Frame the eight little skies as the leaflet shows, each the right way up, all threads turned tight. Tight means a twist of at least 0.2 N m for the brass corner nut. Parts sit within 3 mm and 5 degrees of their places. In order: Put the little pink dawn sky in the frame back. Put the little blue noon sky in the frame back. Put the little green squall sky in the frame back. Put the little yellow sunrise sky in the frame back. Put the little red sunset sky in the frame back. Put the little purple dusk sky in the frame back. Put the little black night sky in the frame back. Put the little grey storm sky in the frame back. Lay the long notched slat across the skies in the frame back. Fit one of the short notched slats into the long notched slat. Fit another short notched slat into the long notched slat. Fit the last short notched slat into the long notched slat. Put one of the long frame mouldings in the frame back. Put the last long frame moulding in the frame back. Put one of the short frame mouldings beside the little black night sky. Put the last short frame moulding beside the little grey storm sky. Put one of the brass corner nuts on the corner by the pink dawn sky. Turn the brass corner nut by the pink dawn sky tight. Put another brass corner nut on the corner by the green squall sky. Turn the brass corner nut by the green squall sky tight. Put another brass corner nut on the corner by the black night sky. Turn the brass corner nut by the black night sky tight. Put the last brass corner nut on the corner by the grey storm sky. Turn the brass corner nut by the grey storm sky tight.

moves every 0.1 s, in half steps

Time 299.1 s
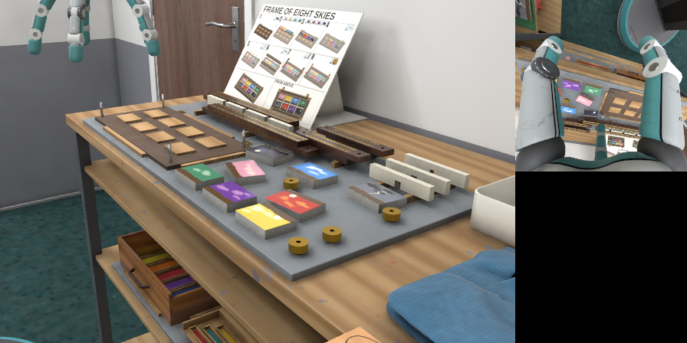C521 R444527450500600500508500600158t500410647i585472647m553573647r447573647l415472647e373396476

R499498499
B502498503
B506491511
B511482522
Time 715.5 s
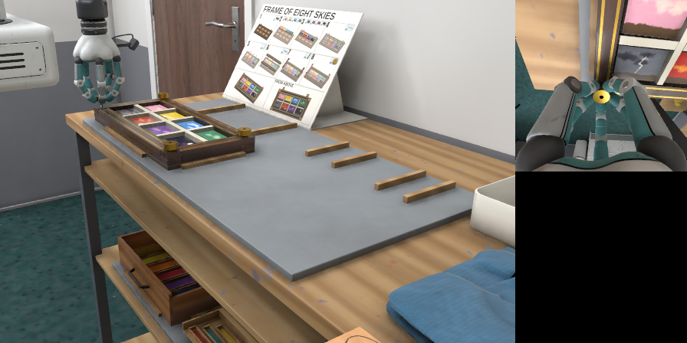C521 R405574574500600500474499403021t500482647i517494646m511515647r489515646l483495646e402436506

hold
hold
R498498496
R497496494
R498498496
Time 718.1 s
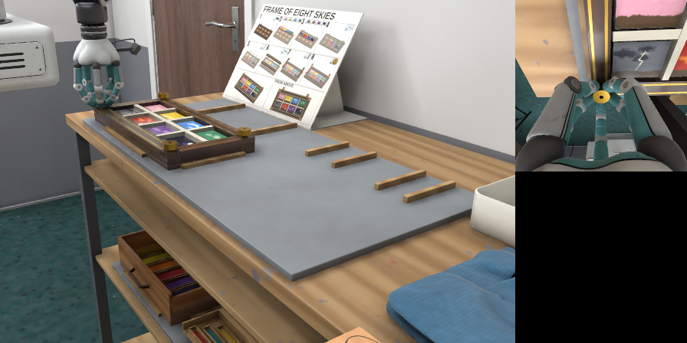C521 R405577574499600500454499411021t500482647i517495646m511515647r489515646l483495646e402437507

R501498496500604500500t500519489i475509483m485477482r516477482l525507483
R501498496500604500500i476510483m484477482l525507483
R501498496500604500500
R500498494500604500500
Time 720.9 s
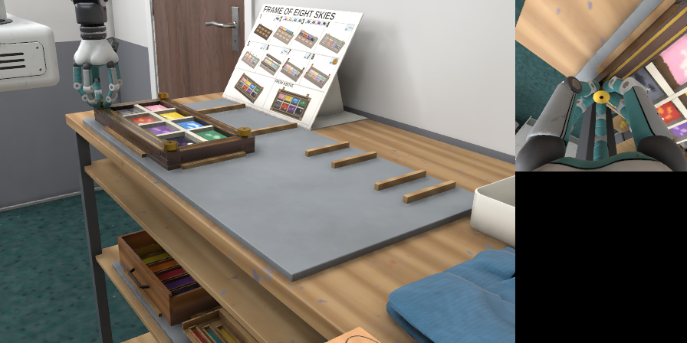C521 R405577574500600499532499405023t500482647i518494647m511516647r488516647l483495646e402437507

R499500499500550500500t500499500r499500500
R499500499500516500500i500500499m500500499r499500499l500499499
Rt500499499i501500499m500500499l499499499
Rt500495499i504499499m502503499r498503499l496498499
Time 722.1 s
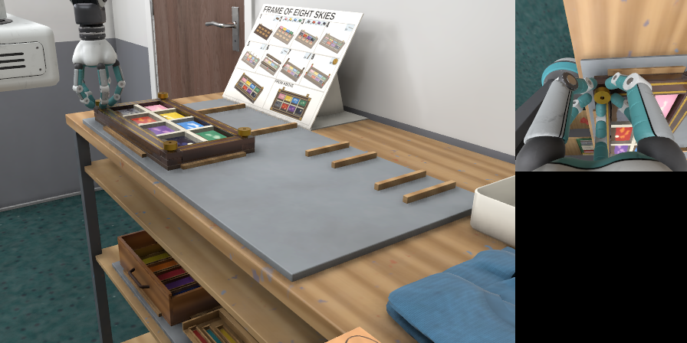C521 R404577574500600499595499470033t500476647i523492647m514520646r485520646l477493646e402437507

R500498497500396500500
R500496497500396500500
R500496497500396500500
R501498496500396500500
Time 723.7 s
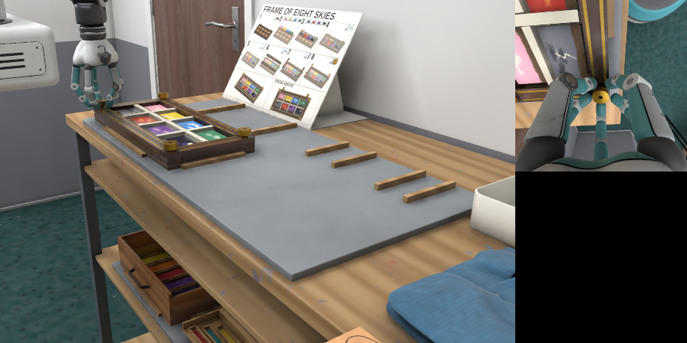C521 R405577573500600500406500533033t500476647i523492647m514520646r485520646l477493646e402437507

R499496499500396500500
R499496499500394500500
R500498497500394500500
R500498497500396500500
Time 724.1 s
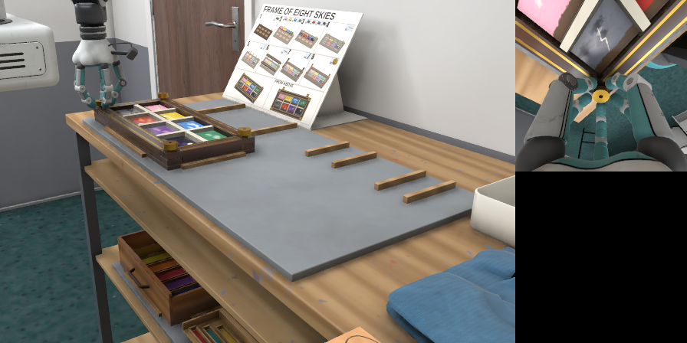C521 R405577574500600500410500456033t500476647i523492647m514520646r485520646l477493646e402437507

R500498497500396500500t500501500i499500500l501500500
R499498499500396500500t500505500i496502500m498497500r502497500l504501500
R498498496500396500500i495502500
R498496496500420500500t500505500i495502500m498497500r503497500l505502500
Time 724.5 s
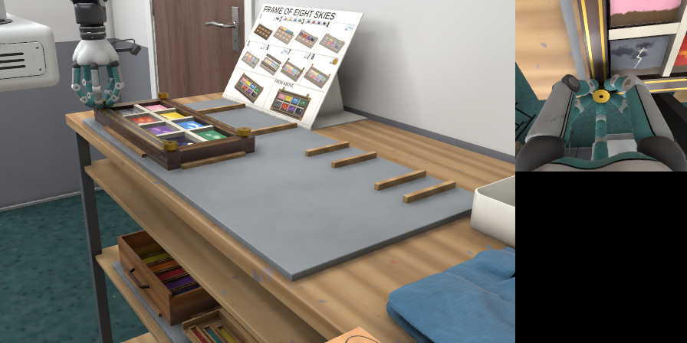C521 R405577574500600500465500406027t500479647i520494647m513518646r487518646l480493647e402437507

R500496497500460500500t500501500i495502500m498496500r503497500l505502500
Rt500500499i499500500m498497500r503497500l505502500
Rm497496500r502496500l500500499
Rm500501500r503496500l500500499
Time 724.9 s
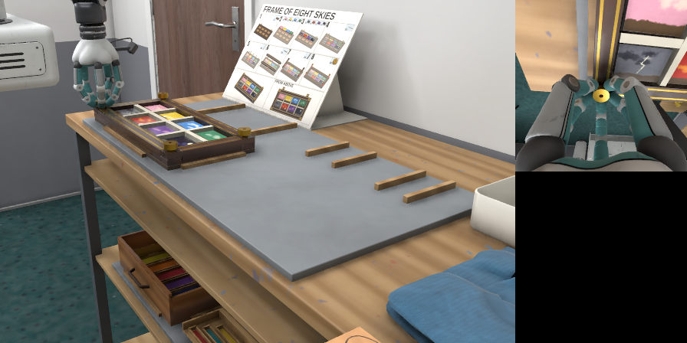C521 R405577574500600500474500403024t500479647i520494647m512516647r489515647l481494647e402437507

R500500497501524501500t500505498i491502496m496495497r503495497l508503496
R500500497501564501500t500513494i482506490m490487491r509488491l519507490
R500498497500594500500t500519490i474509483m485479484r513480484l527509484
R500498497500604500500t500519489i473509482m485479483r514479483l527509482
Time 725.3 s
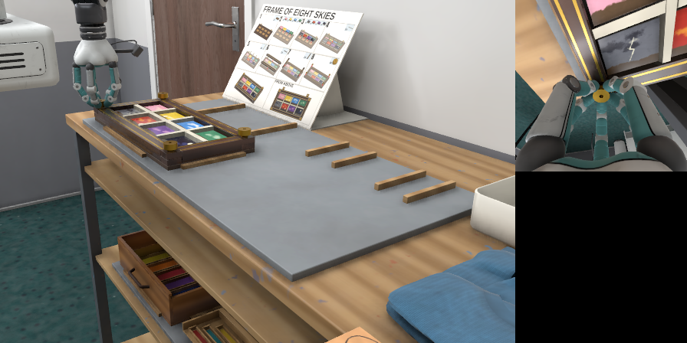C521 R405577574500600500430500428020t500481646i518495647m510515646r491514646l484494646e402437507

R500498497500604500500i473509482
R498496496500604500500m486479484r513479484
R498496496500604500500
R500496494500606500500m487479484r512479484
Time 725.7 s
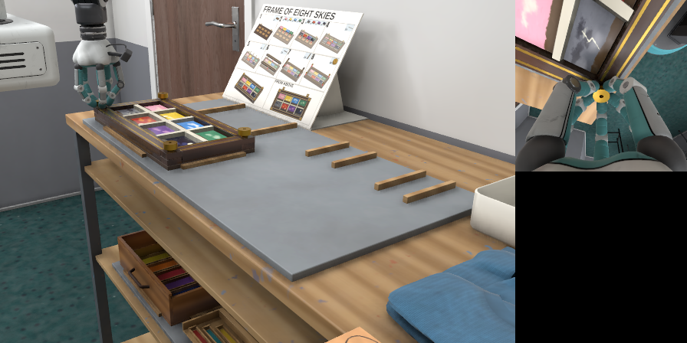C521 R405577574500600500400500498019t500482646i517495647m510515646r491514646l484494646e402437507

R500496494500606500500
R498496496500604500500
R498496496500604500500
R498496496500604500500
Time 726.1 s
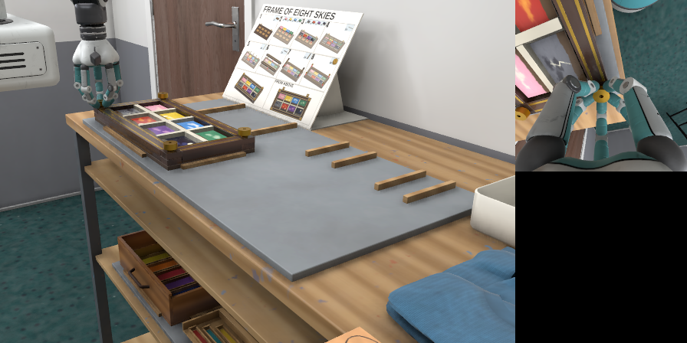C521 R405577574500600501428500569019t500482646i517495646m510515646r491514646l484494646e402437507

R498496496500604500500
R497496494500604500500
R497496494500604500500
R498496496500604500500i474509482m488478484
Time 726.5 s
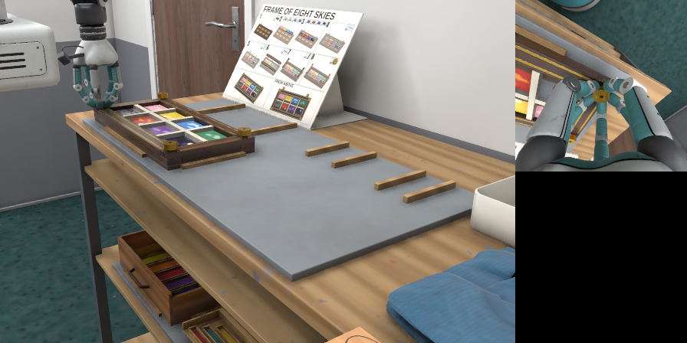C521 R405577574501600500497500600019t500482646i517495646m510515646r491514646l484495646e402437507

R498496496500604500500
R498496496501606501500
R497496497501606501500
R497496497500604500500
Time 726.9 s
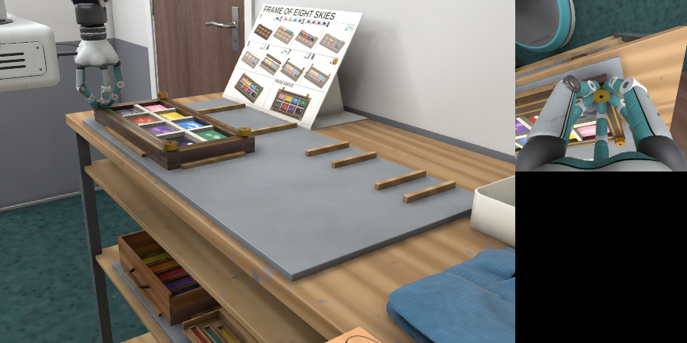C521 R405577573500600500568500573019t500482646i517495646m510515646r491514646l484495646e402437507

R497496497500604500500
R497496497500604500500
R497496497500604500500
R497496497501604499500
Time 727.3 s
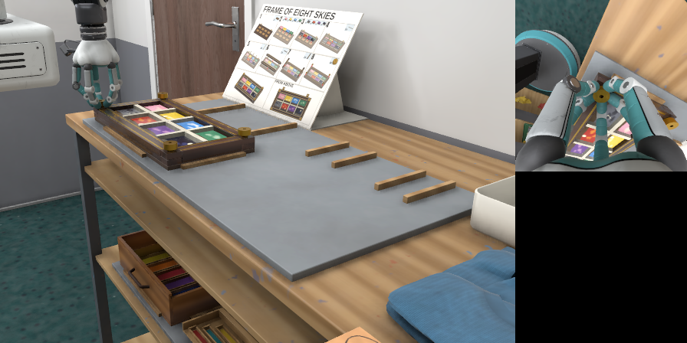C521 R405577573500600499600500504019t500482646i518495646m510515646r491514646l484495646e402437507

R499496499501604499500
R499496499501604501500i474510482m489477484r511478484l525510482
R499496499501606501500
R499496499501606499500t500515492i478508486m490482488r509482488l521508486
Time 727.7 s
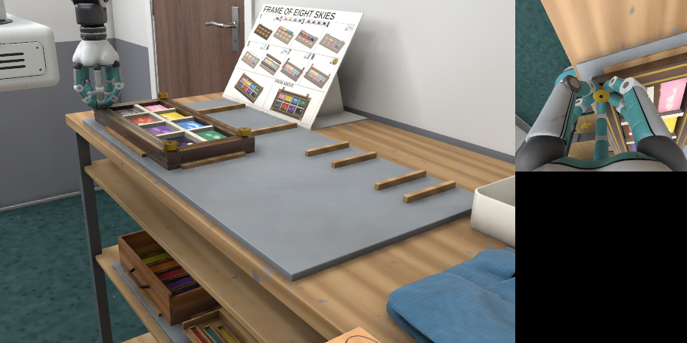C521 R405577573500600500574500432019t500482646i518495646m510515646r491514646l484495646e402437507

R499496499501604499500t500506497i491503496m496493496r504493496l509503496
R499496499500604500500t500499500i500500501m499500500r500501500l500499500
R500498497500578500500i501500500m500501500
R500498497500536500500r499500499l499499499
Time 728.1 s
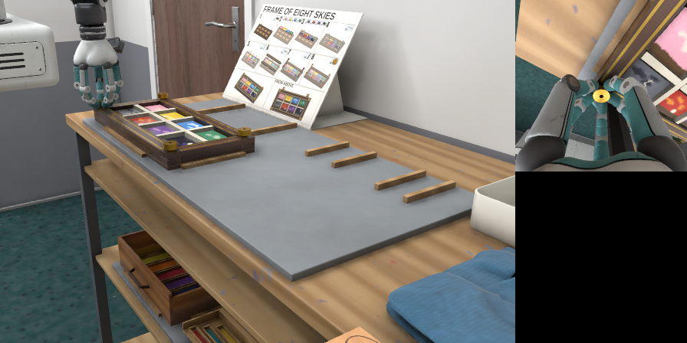C521 R405577573500600500520500402024t500480646i519494648m511517647r490516646l482494647e402437507

Rt500500499i501500499m500500499r499500499
Rt500498499i502500499m501502499r498501499l498499499
Rt500496499i503499499m502503499r498502500l497499500
Rr498502500
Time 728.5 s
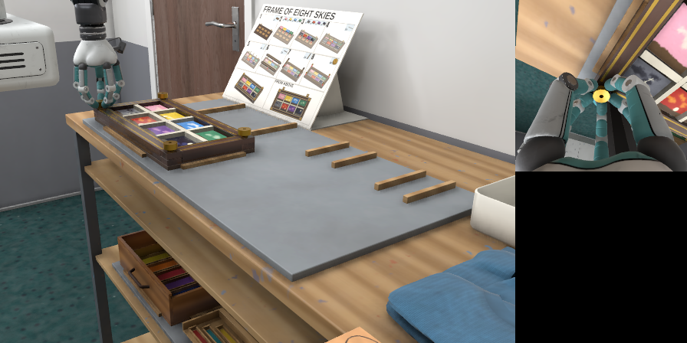C521 R405577573500600500519500402028t500477645i521494646m512519645r489518646l480493646e402437507

R500498497500472500500t500498501i503499500r498502501l496499501
R500498497500430500500m501500501r498502501l497499500
R500498497500404500500i501499500m501500501r498501501
R499498499500398500500l499500500
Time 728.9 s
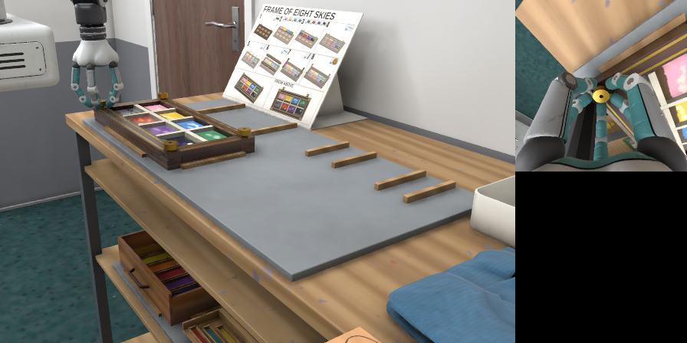C521 R405577573500600500566500425032t500476646i524493646m514520646r487519646l477492646e402437507

R499498499500396500500
R500498497500396500500
R500496497500396500500
R500496497501396501500
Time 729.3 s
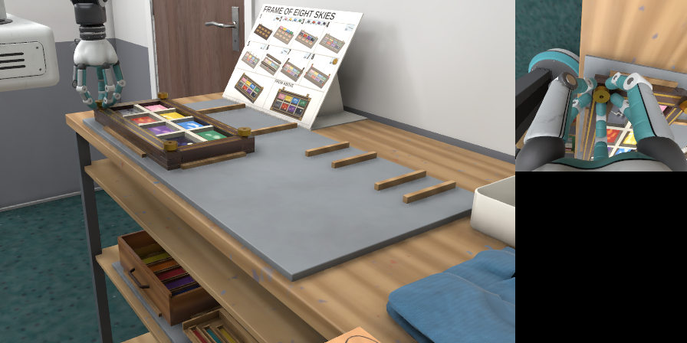C521 R405577574500600500600500492032t500476646i523492646m514520646r486519647l477492647e402437507

R500498497501396501500
R500498497500396500500
R500498497500394500500
R500498497500394500500
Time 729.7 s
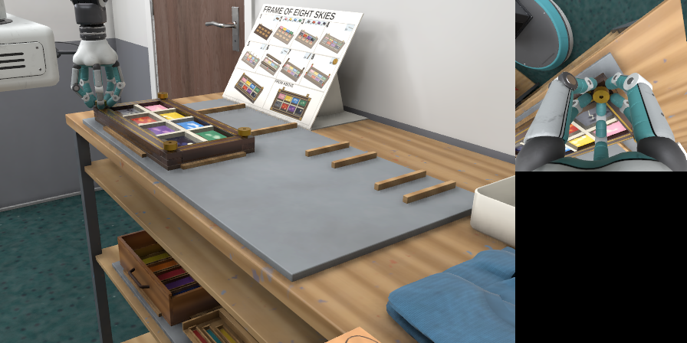C521 R405577573500600500576500565032t500476646i523492646m514520646r486519647l477493647e402437507

R500498497500396500500
R500498497500396500500
R499498499500396500500
R500498497500396500500
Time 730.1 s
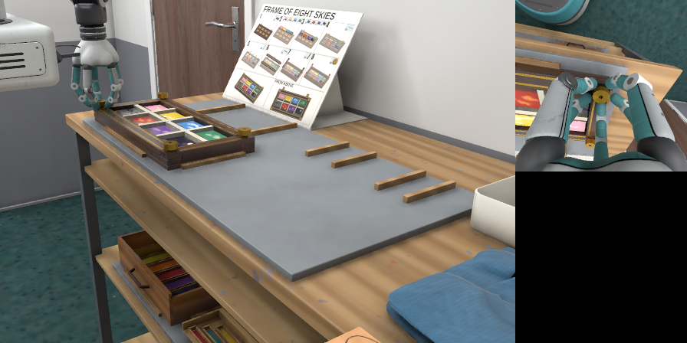C521 R405577574500600500509500600032t500476646i523492646m514520646r486519647l477493647e402437507

R500498497500396500500
R500496497500396500500
R499496499500396500500
R499498499500396500500
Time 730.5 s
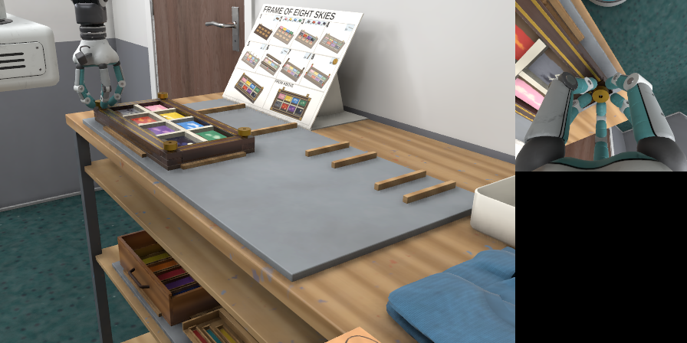C521 R405577574500600500436500577032t500476646i523492646m514520646r486519647l477493647e402437507

R500498497500396500500
R500498497500396500500
R500498497500396500500
R500498497500396500500
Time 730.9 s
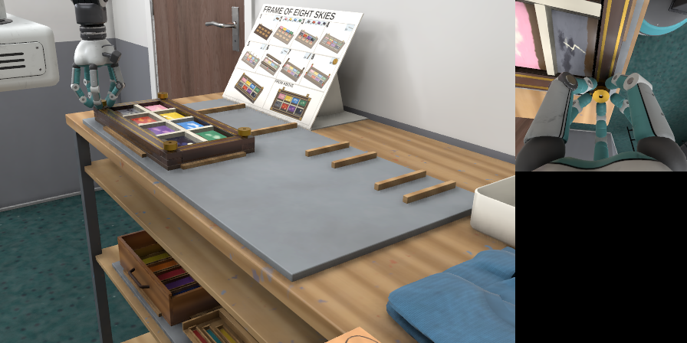C521 R405577574500600500401500510032t500476646i523492646m514520646r486519647l477493647e402437507

R498498496500396500500
R498498496500394500500
R500498497501394501500
R500498497501396501500t500501500i499500500m499499500r501499500l502500500
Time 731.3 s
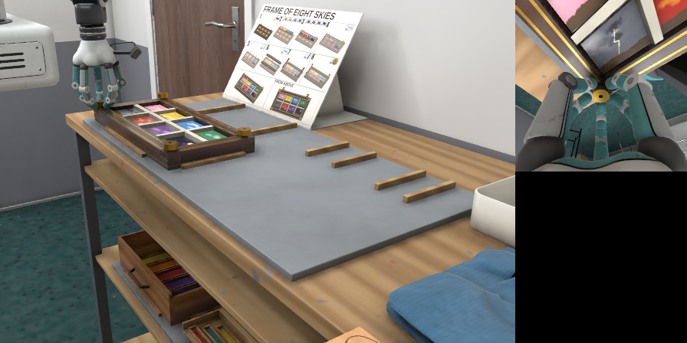C521 R405577573500600500423500437032t500476646i523492646m514520646r486519647l477493647e402437507

R500496497500396500500t500504500i496501500m498496500r503496500l505501500
R499496499500398500500t500504500
R499498499500428500500t500504500i496501500m497496500r503496500l505502500
R500498497500468500500t500504500i496502500m497496500r503496500l505502500
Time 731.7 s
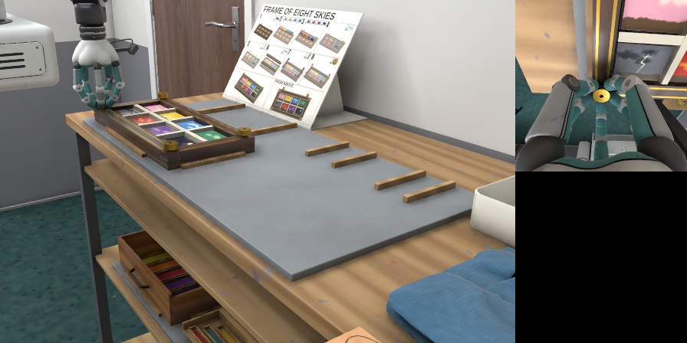C521 R405577574500600499473500404024t500480647i520494647m512516647r489516647l481494647e402437507

Rt500504500i500500501m497496500r503496500l505502500
Rt500504498i493502497m496494497r504494497l507503497
Rt500510494i484504491m490486490r510486490l516506490
R500500497501532499500t500515490i477507485m486481484r514481484l522508484
R500498497501574499500t500513493i481505489m489485489r511485488l518506488
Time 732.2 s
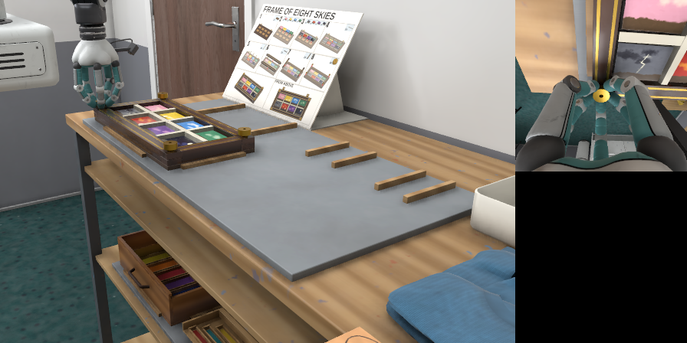C521 R405577573500600500465500406019t500481646i519494646m511514646r490513646l483495647e402437507

R501498499501598501500t500512493i482505490r511486489l518504489
R501496499501604501500t500513493i481505489m488486489l519504488
R500496497500604500500t500515492i479506487m486484487r513483487l522505486
R500496497500604500500t500517490i477507485m485482485r514481484l524505484
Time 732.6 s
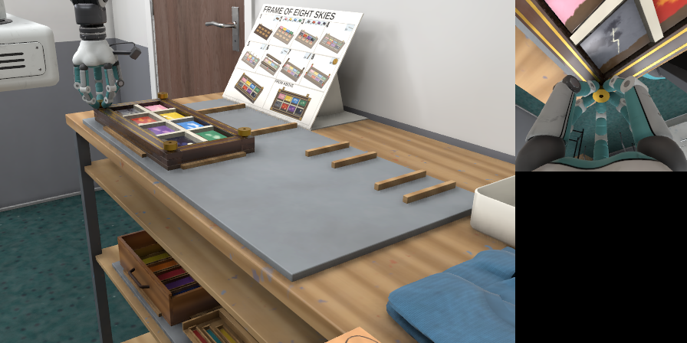C521 R405577574500600500411500455019t500481646i518494646m511514646r490513646l483495646e402437507

R501496496500604500500i476507484m484481484r515480484l525506483
R501496496500604500500i477507485m485482485r514482485l524505484
R501496496500604500500
R500496494500606500500t500517490i476507485m484481484r515481484l525505483
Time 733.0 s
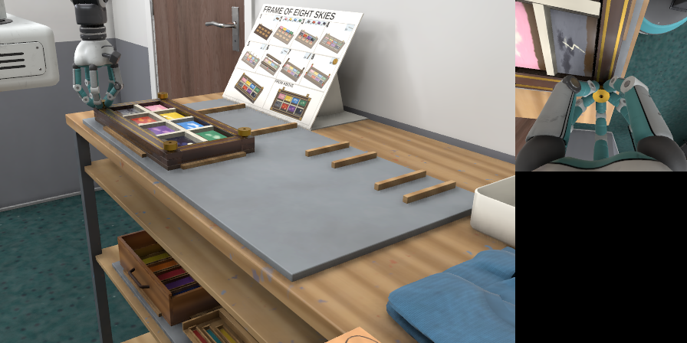C521 R405578574500600500405500530019t500482646i518495646m511514646r490513646l483495646e402437507

R500496494500606500500
R498496496500604500500
R498496496500604500500
R498496496500604500500
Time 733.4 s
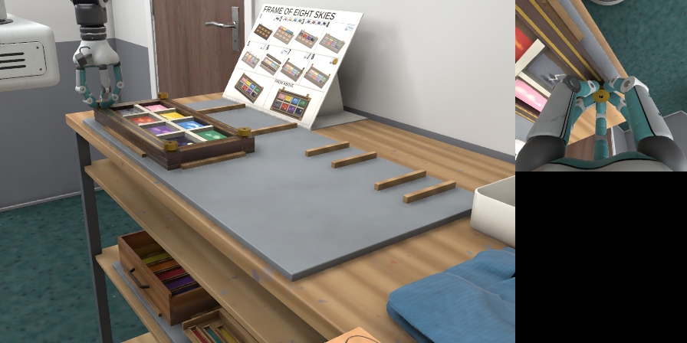C521 R405578574500600501454500589019t500482646i518495646m511514646r490513646l483495646e402437507

R498496496500606500500
R498496496500606500500i476506485l526504483
R498496496500604500500
R497496494500604500500
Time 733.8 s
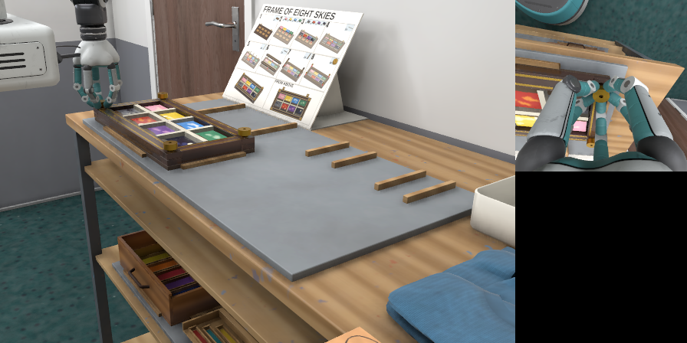C521 R405578574500600500529500596019t500482646i518495646m511514646r490513646l483495646e402437507

R497496494500604500500
R497496497500604500500
R497496497500606500500
R497496497501606501500m483482484r516481484l526503483
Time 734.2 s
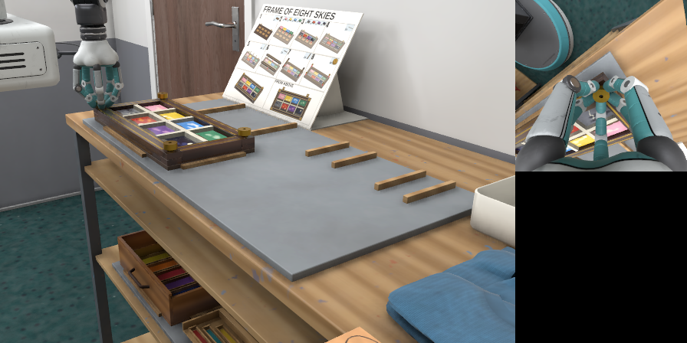C521 R405578573500600500588500547019t500482646i518495646m511514646r490513646l483495646e402437507

R497496497501604501500
R497496497500604500500
R499496499500606500500
R497496500501606499500
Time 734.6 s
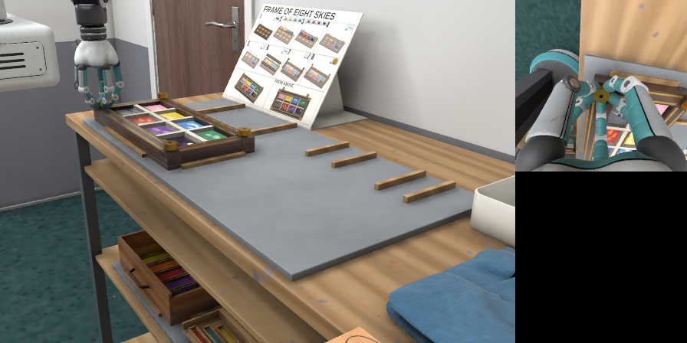C521 R405578573500600500596500472019t500482646i518494646m511514646r490513646l483495646e402437507

R499496499501604499500
R499496499500604500500t500512494i484503491m488488491r511487491l518502490
R499496499500606500500t500503499i495501498m496496498r503496498l506500498
R499496499501602499500t500499500i501500500m500501500r499500500l499500500
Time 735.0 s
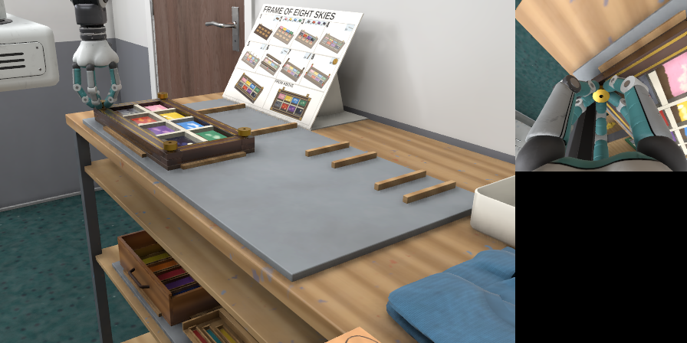C521 R405578573500600499548500412020t500481646i518494646m511514646r490514646l483495647e402437507

R499496499501570499500
Rt500499499m499501499r499500499l500499499
R500498497500506500500i501500499m499501499r499500499l500499499
R500498497t500497499i503499499m500502499r498502499l498498499
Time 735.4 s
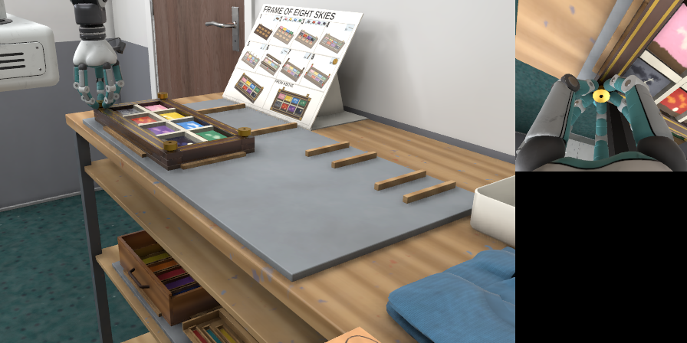C521 R405577573500600500519500402024t500479646i520494646m513516647r489516646l481495647e402437507

Rt500497500i503499500m500502499
R500498497501496501500m501502499
R500498497501464501500t500500501i500500501m501501500
R500498497500424500500t500500501i500500501m501502501r498502501l498499501
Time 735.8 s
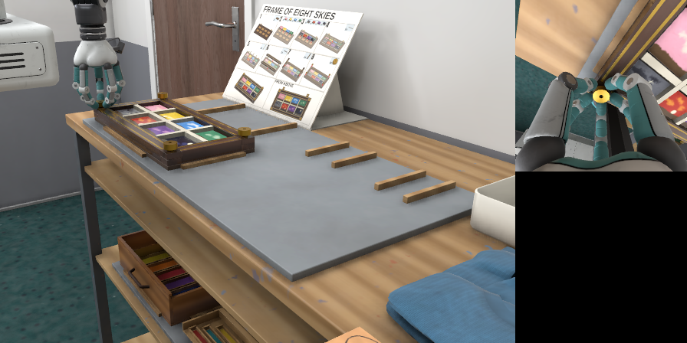C521 R405578573500600500529500404029t500477646i522493646m514518645r488517646l479493646e402437507

R500498497500402500500t500499501i500500501
R499498499500396500500i501500500
R500498497500396500500r499501500
R500498497500396500500l499500500
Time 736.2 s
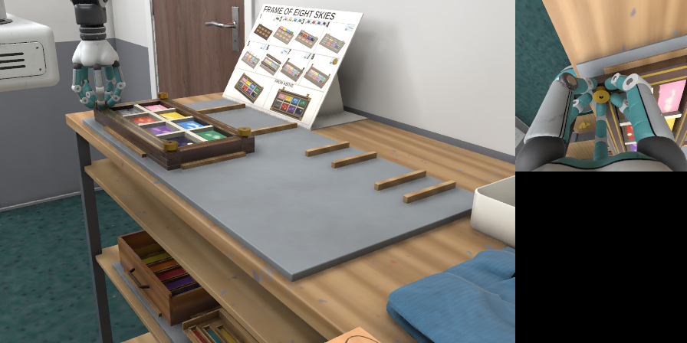C521 R405578574500600500587500450032t500476647i523493646m514519646r486519647l478493647e402437507

R500498497500396500500
R500496497500396500500
R500498497500396500500
R500498497500396500500m500501500
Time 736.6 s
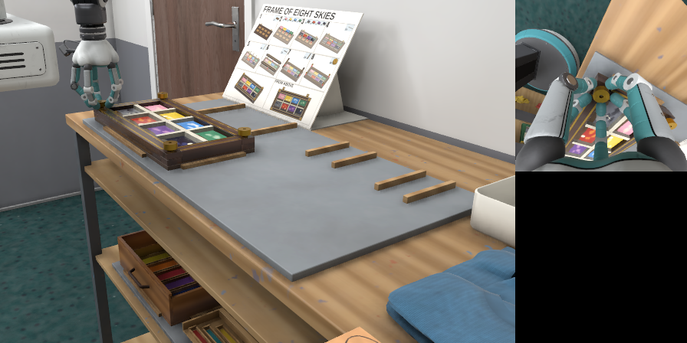C521 R405577573500600500597500525032t500476647i523493646m514519646r486519646l477493647e402437507

R500498497500396500500
R499496499500396500500
R499498499500396500500
R500498497500394500500
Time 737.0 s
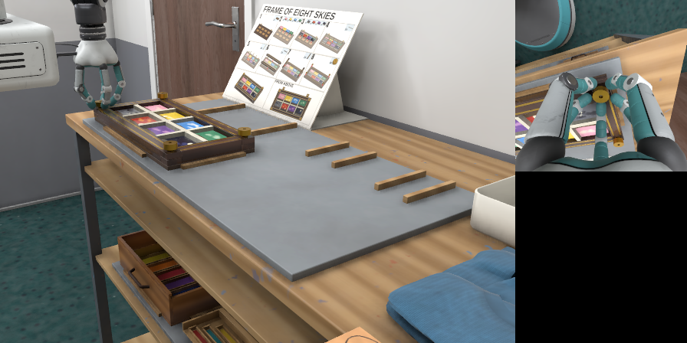C521 R405577574500600500551500586032t500476647i523493646m514520646r486519646l477493647e402437507

R500498497500394500500
R500498497500396500500
R500498497500396500500
R500498497500396500500
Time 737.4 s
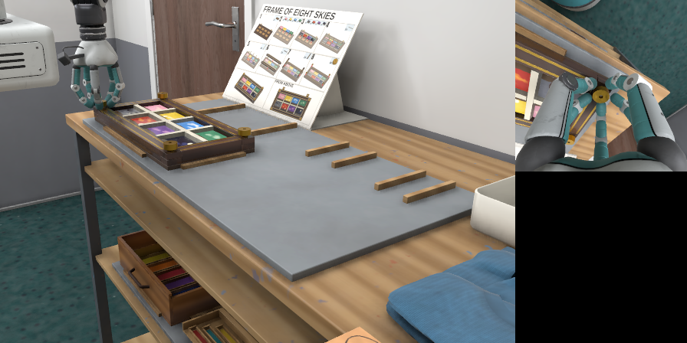C521 R405578574500600500476500597032t500476647i523493646m514520646r486519646l477493647e402437507

R500496497500396500500
R500496497500396500500
R500498497500396500500
R499498499500396500500
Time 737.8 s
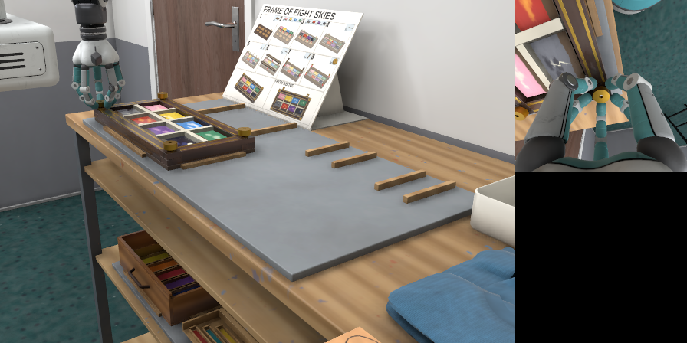C521 R405577573500600500415500552032t500476647i523493646m514520646r486519646l477493647e402437507

R499498499500396500500
R498498496500396500500
R498498496500396500500
R500498497500396500500
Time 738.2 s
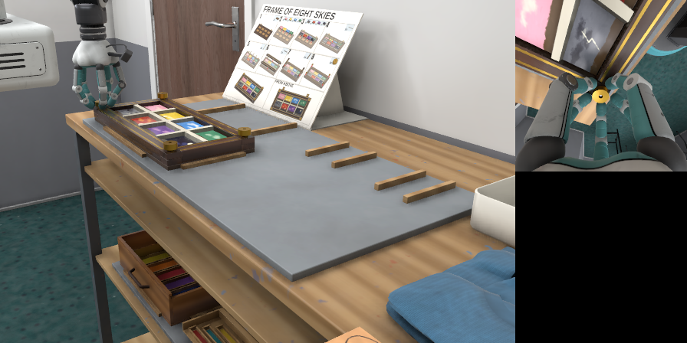C521 R405578573500600500403500477032t500476647i523493646m514520646r486519646l477493647e402437507

R500498497500396500500
R500498497500396500500t500503500i498500500m499498500r501499500l502501500
R500498497500396500500t500505500i496501500m498496500r503496500l505501500
R500498497501400501500t500505500
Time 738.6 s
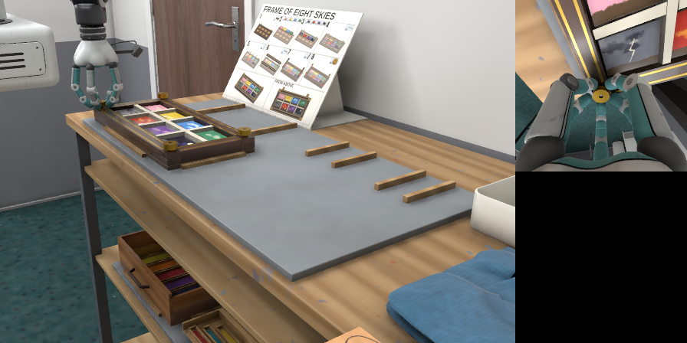C521 R405578573500600499447500415029t500478647i522493646m514519647r487519646l478493647e402437507

R500498497501434501500t500505500i496501500m497496500r503496500l505501500
R500496497500474500500i496501500m497496500r503496500l505502500
Rt500500499i499500500m497496500r500499500l501501500
Rt500504498i496501498m498497498r503497498l504502498
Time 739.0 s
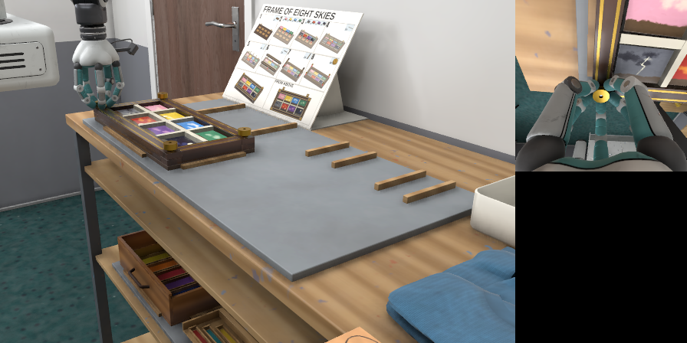C521 R405577573500600500474500403023t500481648i519494647m511515647r488516647l481493648e402437507

R500498497500506500500t500512494i486504492m492489492r509488492l514505491
R499498499501538499500t500516492i480506488m488485488r513484488l520507487
R500498497501574499500
R500496497501594501500i482506489r510484489l519504489
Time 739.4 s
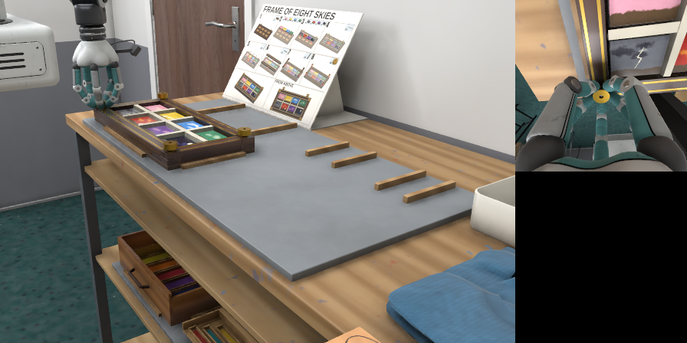C521 R405578574500600500449500414020t500482647i518494646m512513646r491515646l482496646e402437507

R500496497501598501500l519502490
R500496497500598500500i483507490l519501490
R500496497500596500500
R500496497500580500500m486488490r509484490
